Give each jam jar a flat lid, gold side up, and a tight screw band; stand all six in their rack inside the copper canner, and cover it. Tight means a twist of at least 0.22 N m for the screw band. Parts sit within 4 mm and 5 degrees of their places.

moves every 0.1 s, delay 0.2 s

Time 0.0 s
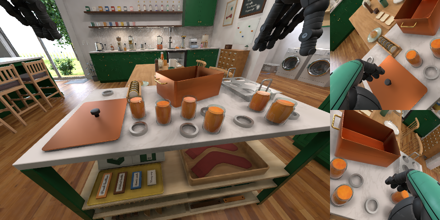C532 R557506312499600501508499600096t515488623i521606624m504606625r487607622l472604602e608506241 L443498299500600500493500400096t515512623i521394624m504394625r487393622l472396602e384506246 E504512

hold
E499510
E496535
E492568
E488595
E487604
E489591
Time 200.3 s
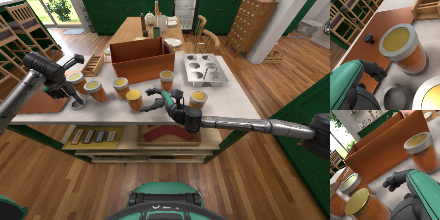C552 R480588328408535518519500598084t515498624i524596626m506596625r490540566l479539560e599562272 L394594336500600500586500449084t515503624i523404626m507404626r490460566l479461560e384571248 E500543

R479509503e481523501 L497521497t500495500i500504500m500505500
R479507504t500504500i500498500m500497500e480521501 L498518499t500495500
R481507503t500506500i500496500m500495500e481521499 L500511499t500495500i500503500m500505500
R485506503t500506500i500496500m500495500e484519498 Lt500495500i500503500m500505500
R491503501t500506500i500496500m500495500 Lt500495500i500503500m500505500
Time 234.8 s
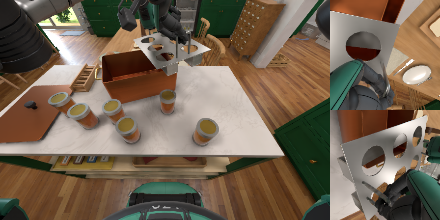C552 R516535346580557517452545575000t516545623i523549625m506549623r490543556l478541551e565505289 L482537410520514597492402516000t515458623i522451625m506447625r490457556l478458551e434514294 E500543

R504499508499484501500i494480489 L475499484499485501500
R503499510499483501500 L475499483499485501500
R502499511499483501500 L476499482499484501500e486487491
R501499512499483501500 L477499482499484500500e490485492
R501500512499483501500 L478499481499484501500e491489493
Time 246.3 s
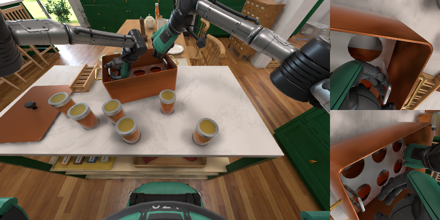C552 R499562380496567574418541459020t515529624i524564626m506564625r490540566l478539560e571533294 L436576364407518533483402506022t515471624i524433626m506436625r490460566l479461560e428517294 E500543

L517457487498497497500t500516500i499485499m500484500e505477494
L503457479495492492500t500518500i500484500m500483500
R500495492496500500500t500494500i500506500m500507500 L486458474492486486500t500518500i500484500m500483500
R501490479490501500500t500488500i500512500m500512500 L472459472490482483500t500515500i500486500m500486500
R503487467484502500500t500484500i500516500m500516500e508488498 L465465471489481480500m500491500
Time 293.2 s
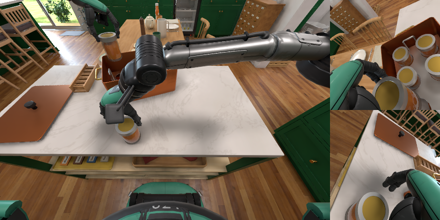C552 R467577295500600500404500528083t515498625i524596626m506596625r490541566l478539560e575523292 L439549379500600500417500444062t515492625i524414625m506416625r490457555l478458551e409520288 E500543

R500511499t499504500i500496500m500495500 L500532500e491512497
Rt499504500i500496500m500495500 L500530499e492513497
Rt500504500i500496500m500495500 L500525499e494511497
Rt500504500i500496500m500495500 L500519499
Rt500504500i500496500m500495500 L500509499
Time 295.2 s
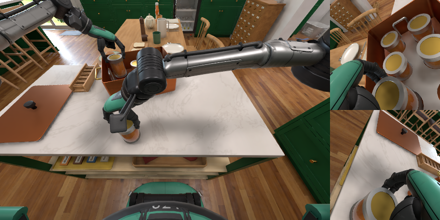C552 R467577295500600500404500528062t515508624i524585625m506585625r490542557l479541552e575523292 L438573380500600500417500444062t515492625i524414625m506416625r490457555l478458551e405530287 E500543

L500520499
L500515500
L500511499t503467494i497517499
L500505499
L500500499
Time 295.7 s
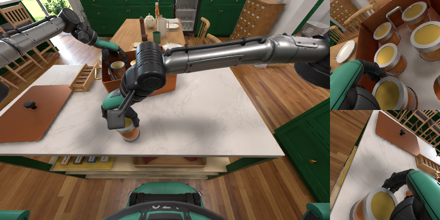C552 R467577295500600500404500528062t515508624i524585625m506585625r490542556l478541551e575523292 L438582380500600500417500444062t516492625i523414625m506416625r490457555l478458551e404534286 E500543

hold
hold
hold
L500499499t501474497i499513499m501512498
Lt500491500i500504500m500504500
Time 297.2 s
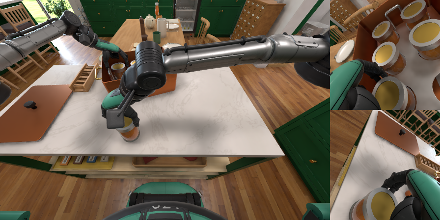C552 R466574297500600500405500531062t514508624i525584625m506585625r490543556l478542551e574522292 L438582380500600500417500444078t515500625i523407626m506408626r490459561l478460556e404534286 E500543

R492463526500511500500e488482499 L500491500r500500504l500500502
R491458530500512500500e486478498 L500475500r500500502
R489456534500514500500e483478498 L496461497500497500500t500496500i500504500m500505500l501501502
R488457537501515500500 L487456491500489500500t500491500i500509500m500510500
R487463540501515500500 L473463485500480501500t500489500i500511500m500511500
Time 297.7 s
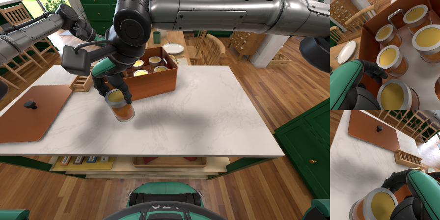C552 R461554313500600499414501551062t514508624i525584625m506585625r490543556l478542551e568513292 L437571379500600500419500441072t515497625i523410626m507410626r490460566l478461559e404531286 E500543

R485468544501515500500 L462479479500471500500i500504500m500505500
R484476548501516500500t503533494e467489498 L456494476500466500500t500497500i500504500m500503500e459492459
R484484551501516500500e462492497 L454502475500465499500t500501500i500501500e464495456
R485492551501515500500e459498498 L455505475500465499500t500491499i500506499m500507498r500500499l500499499
R486499548501514500500e460504497 L455508476499464500500t500500499i501500500m500501500r500499500l500499500
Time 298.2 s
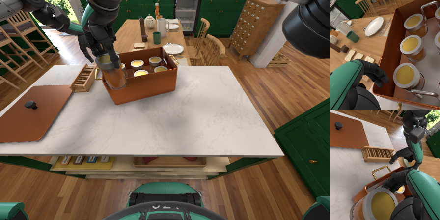C552 R454542337501600499431501572062t514508624i525584625m506585625r490543556l478542551e552507291 L416564368500600501462501408055t515489625i523419626m506419626r490460566l479461560e385525268 E500543

R488504541501512500500e462506496 L456510476499464500500t501489499i500506500m500504499r500500499l500500499
R490506533502509500500 L456512476499464500500t500503500i500499500m500497500r500500501l500500501
R493506523502506500500 L456516476499464500500m500498500
R497502512t504533494i497483498 L456514477500464500500i500497500
L456514476499464500500
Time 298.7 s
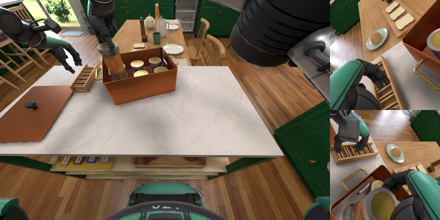C552 R449544355501600499444501583062t514508624i525584625m506585625r490543556l478542551e534511290 L393571357500600500525500403050t515485624i523421625m507420625r490460566l478461560e375528252 E500543

L456514476499464500500
L456514476499464500500
L455515476499463501500
L455515477499463501500
R500498500 L455516477499464500500
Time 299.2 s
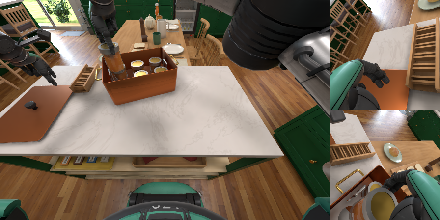C552 R449545355501600500444500583062t516507624i524585625m506584625r490543556l478542551e533511290 L372578346500600501574500433052t515487624i524420625m507420625r490460566l478461560e372531245 E500543

L456515477499465500500
R500498499t501533494 L458514477499465500500
L463512480499469500500
L470510483499475500500
L480506489499483500500
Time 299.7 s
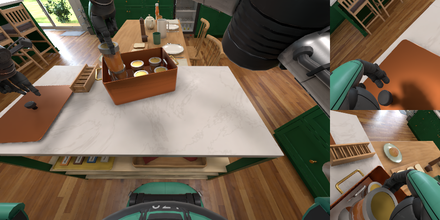C552 R449545355501600500444500583062t516507624i524585625m506584625r490543556l478542551e533511289 L350586334500600500599500489052t515487624i524420625m507420625r490460566l478461560e373532245 E500543

L491502495
hold
hold
R500506500t501536494i499482498m500482496 L502505496500499501500
R499515500t501537493i499481498 L503512493500498501500
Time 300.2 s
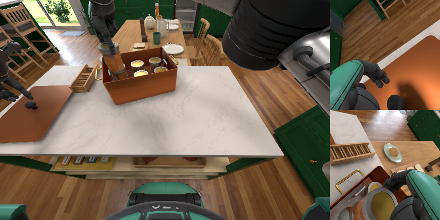C552 R449545355501600500444500583062t516507624i524585625m506584625r490543556l478542551e533511289 L345587332500600500600500504052t515487624i524420625m507420625r490460566l478461560e373533247 E500543

R499525500m500481495 L503518494
R500528500t502538493 L502518496t500496500i500503500m500503500
R500531499 L502516498t500494500i500505500m500505500
R501529499 L501513499i500505500m500505500
R501524499 L501507500t500496500i500505500m500505500
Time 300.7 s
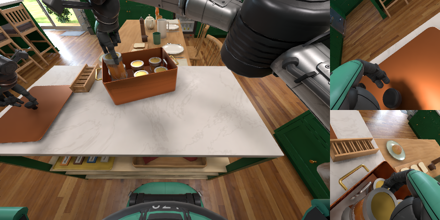C552 R449557356501600500444500583062t514507624i525584625m506584625r490543556l478542551e535517292 L345595329499600499600501506046t515484624i523423625m506423625r490460566l478461560e373534246 E500543

R500518499 Lt500496500i500505500m500505500
R500509499 Li500505500m500505500
R500502499 L500499499t500497500i500505500m500505500
Lt500497500i500505500m500505500
Lt500496500i500500499m500505500
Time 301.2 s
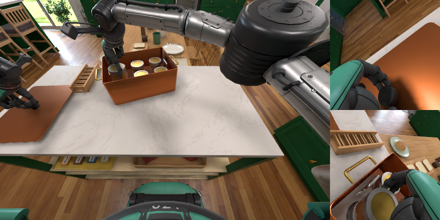C552 R449566356501600500444500583062t514507624i525584625m506584625r490543556l478542551e536521293 L346597329499600500600501505033t515478624i524430626m506431625r490460566l478461560e373534246 E500543

Lt499500500i500502500m500501500
Lt501487497i499508498m500506497r500500498l501500498
Lt502475493i498515497m499511495r500500497
Li498514496r500500497l501500497
Rt504538493i497481498 Li498514496m499512496r500500497
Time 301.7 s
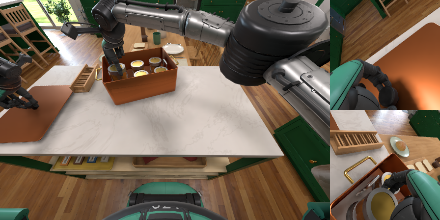C552 R449566356501600500444500583062t514507624i525584625m506584625r490543556l478542551e536521293 L346597329499600500600501505028t515475624i524431626m506433625r490460564l479461558e373534246 E500543

Lt503476493i499515496r500500497l501500497
Lt503476492r500500497
Lt503475492i498515496r500500497l500500498
Lt503474492r500500497l500500498
Li497516495m500512495l500500498
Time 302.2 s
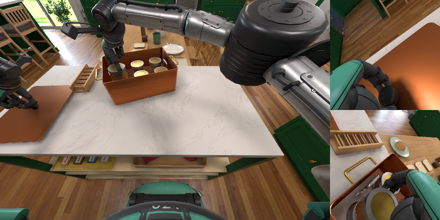C552 R449566356501600500444500583062t515507624i524584625m506584625r490543556l478542551e536521293 L345597329499600500600501505028t515475624i524432626m506434625r490460560l479460554e373534246 E500543

Lt503473491m500513495r500499498l500499498
L501500500r500499498l500499498
Lt503472490i498517495e500496502
hold
Lt504469489i498519494m500515494r499499499l500499499
Lt504467487m500516493
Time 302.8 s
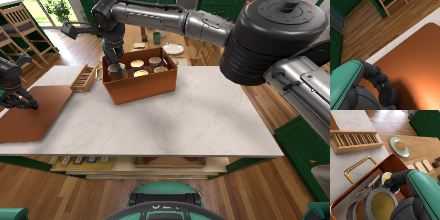C552 R449566356501600500444500583062t515507624i524584625m506584625r490543556l478542551e536521293 L346597329499600500600501505027t515475624i524432626m506434625r490459557l479459552e373533246 E500543

R500501500 L501498500r500498499
R500506500 L501496500
R500512499 L501494500i497520493
R500516499e501513502 L501490500
R501518499e503518502 L501485499
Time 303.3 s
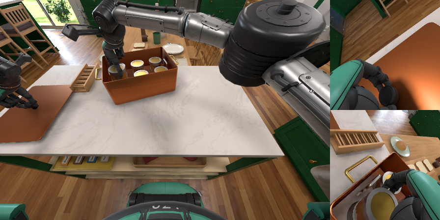C552 R449569355501600500444500583062t515507624i524584625m506584625r490543556l478542551e536522293 L346597329500600499600500505027t515475624i524432626m507434625r490457556l478459551e373533246 E500543

R502519499e502518502 L501481499
R501517498e502513501 L501481499
R501513498e501508501
R501508499t502538493e500504500
R501502499e500501500 L500497499
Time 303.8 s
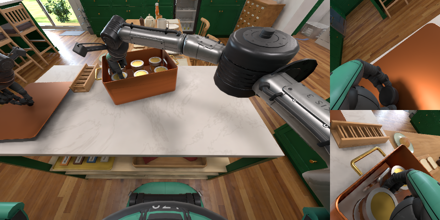C552 R449579355501600500444501583062t515507624i524584625m506584625r490543556l478542551e537530294 L346591329500600499600500505027t515475624i524432625m507434625r490457556l478459551e373532245 E500543

Re500499500
hold
hold
hold
L501496499
hold
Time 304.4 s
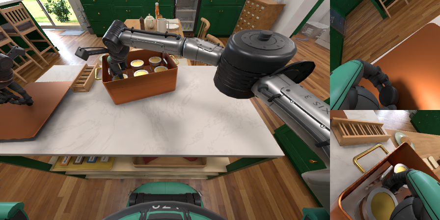C552 R449580355501600500444500583063t515506624i524585625m506585625r490543556l478542551e537530294 L346591329500600499600500505027t515475624i524432625m507434625r490457556l478459551e373532245 E500543

hold
R501499499t500520498i499490499m500490498 L501496499
R501498499t500501500i500499500m500499500
Rt500499500i500501500m500501500
Rt500499500i500502500m500502500
Rt500499500i500502500m500502500
Rt500499500i500503500m500503500
Rt500493500i500507500m500507500r500498503l501498502
Rt500496500i500505500m500505500r500499503l500499503
Rt500498500r500498507l501498505 L501496499
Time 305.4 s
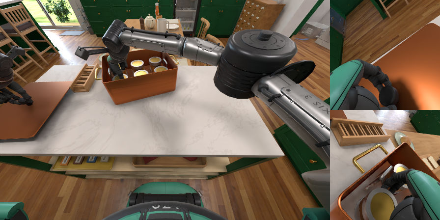C552 R449580355501600500444500583072t515502624i524590625m506589625r490542557l478542552e537530294 L346591329500600499600500505027t515475624i524432625m507434625r490457556l478459551e373532245 E500543

Rt500502500r500499505l500499503 L501487499501502500500
Ri499500500r500500504 L501475499501505500500
Rr500500502l500500502 L502462500500508500500
R501498499r500500502 L504454501500510500500
R501486499 L512449503500513500500
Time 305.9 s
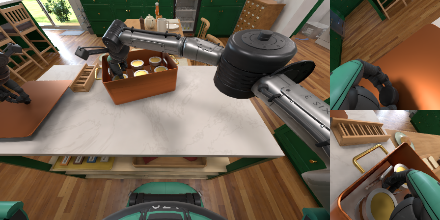C552 R449580355501600500444500583076t515501624i524592625m506592625r490541564l478540557e537530294 L346583329500600500600500499027t516475624i524432625m507434625r490457556l478459551e372531243 E500543

R501470499r500500501l501500501 L521448506500516500500
R509457497l501500501 L533454511500518501500
R519453494e521477501 L542463515500518501500t505467487m499515494
R536463489l500499501e541479503 L550475517500517500500
R551478484e557486503 L554484519500516500500
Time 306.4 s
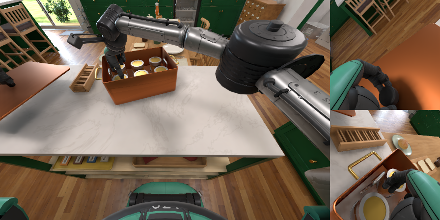C552 R451567355501600500444500583076t515501624i523592625m506592625r490541566l479540559e541523294 L356562333499600500597501475027t515475624i524432625m507434625r490457556l478459551e373529243 E500543

R560488481e566492499 L556492520500514500500e506490517
R562491480e565497494 L556495520500514500500e507489520
R562491480e563498488 L555495519501513499500
R562492479e558499484 L555497519500513499500
R561491479e556501479 L554497519500513500500
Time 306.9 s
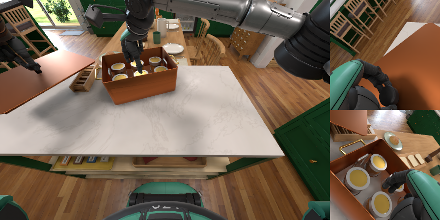C552 R477557346500600501444499583076t515501624i523592625m506592625r490541566l478539559e573519292 L384557343499600500586501449027t517475624i524432625m507434625r490457556l478459551e376524252 E500543

R561492480e554501474 L555497520501513500500
R562492480 L555496520501513499500
R561493480 L555497519500514499500
R559492480 L555497519500514500500
R555493481 L554497519501513500500
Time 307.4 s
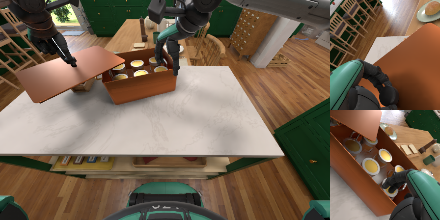C552 R511552334500600501444499583076t515501624i523592625m506592625r490541566l478539559e601520277 L415557354500600500570500429027t517475624i524432625m507434625r490457556l478459551e385520266 E500543

R547494484 L554497519501513500500e525493526
R536496488 L554496519501513500500t502466487e527493525
R522497493e512500483 L554497519501513500500e530494525
L554497520500513499500e531496523
R501499499499500500500 L550496519500513499500e532495521
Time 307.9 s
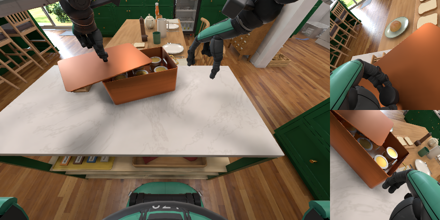C552 R532550327500600501444500583076t515501624i523592625m506592625r490541566l478539559e615523262 L443557365499600500552501414027t516475624i524432625m507434625r490457556l478459551e398518280 E500543

L546498516501511500500e530498518
R500499499 L538497513501509500500e526498514
L531497510501507499500
L518496506501505499500
hold
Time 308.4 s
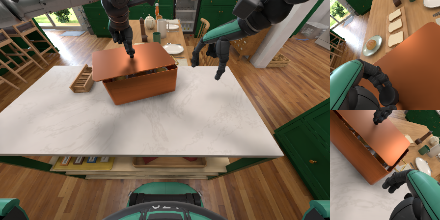C552 R533550327500600500444501583076t515501624i523592625m506592625r490541566l478539559e615523261 L464557372499600500536500407027t515475624i524432625m507434625r490457556l478459551e414517289 E500543

hold
hold
hold
hold
hold
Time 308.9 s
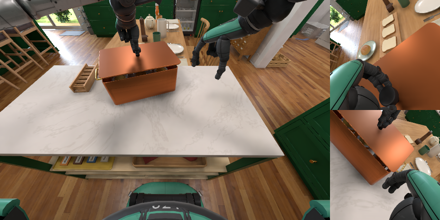C552 R533550327500600500444501583076t515501624i523592625m506592625r490541566l478539559e615523261 L467557374500600500533500405027t515475624i524432625m507434625r490457556l478459551e415517290 E500543

L499497500
hold
hold
hold
L499500500500499500500
